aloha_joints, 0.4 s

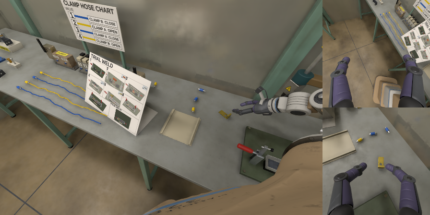R joints -29 50 36 82 -53 -2 130, 323 -594 988, 68 11 -73, 15 -99 -1, 45, tips 0 -31 146, 0 31 147. L joints 44 121 -10 140 -62 13 -115, 325 443 1352, 68 1 -73, 20 -96 17, 126, tips 0 75 146, 0 -74 147. Torso joints 691. Base. Head -28 50. Camera 79 -37 1556, 57 -30 -77, -47 -88 0
[0.772, 2.104, -0.169, 2.437, -1.074, 0.235, -2.002, 1.00, 0.000, 0.075, 0.146, 0.000, -0.074, 0.147, -0.513, 0.870, 0.634, 1.439, -0.933, -0.034, 2.261, 0.36, 0.000, -0.031, 0.146, 0.000, 0.031, 0.147, 0.691, 0.000, 0.000, 0.000, -0.489, 0.871]

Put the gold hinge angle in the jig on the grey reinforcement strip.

[0.771, 2.104, -0.169, 2.438, -1.074, 0.234, -2.001, 1.00, 0.000, 0.075, 0.146, 0.000, -0.074, 0.147, -0.309, 0.880, 0.400, 1.090, -0.841, 0.082, 2.064, 0.36, 0.000, -0.031, 0.146, 0.000, 0.031, 0.147, 0.691, 0.000, 0.000, 0.000, -0.487, 0.871]
